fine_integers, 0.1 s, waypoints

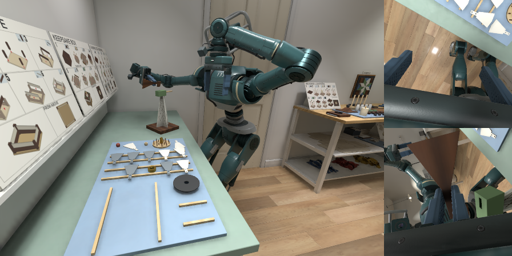R 419 -207 1093, -30 89 -34, 10 -32 -94, 13. L 331 301 1117, 0 -1 -100, 0 -100 1, 110. Base. Camera 752 866 1209, -47 -82 -34, -87 48 4
41915,-20725,109332,-18965,-2987,2226,1275,33144,30111,111739,31343,51,7,11000,0,0,0

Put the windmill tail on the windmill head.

41829,-20672,108536,-18991,-3020,2219,13,33032,30154,111710,31446,61,-162,11000,-18,-37,0
